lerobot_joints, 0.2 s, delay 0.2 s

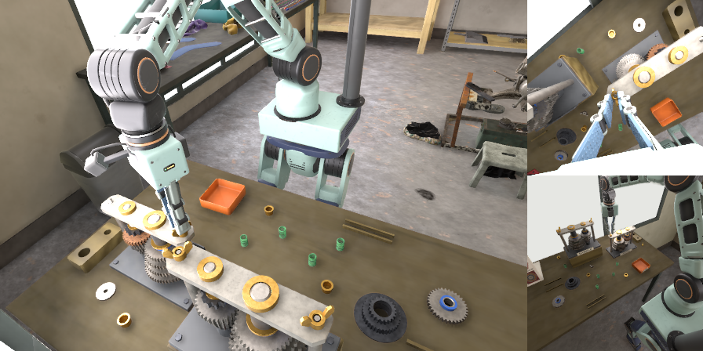R joints 17 37 32 75 -20 73 -146, 601 26 216, 0 0 -100, -31 -95 0, 14. Torso joints 404. Base. Camera 855 392 649, -64 -42 -64, -50 87 -7
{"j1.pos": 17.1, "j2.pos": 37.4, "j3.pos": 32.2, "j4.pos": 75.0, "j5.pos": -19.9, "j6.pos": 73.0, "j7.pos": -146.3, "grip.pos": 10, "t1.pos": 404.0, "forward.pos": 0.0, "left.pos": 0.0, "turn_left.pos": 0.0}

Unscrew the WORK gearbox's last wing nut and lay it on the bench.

{"j1.pos": 14.1, "j2.pos": 38.8, "j3.pos": 32.1, "j4.pos": 72.5, "j5.pos": -20.3, "j6.pos": 74.3, "j7.pos": -143.9, "grip.pos": 0, "t1.pos": 404.0, "forward.pos": 0.0, "left.pos": 0.1, "turn_left.pos": 0.0}
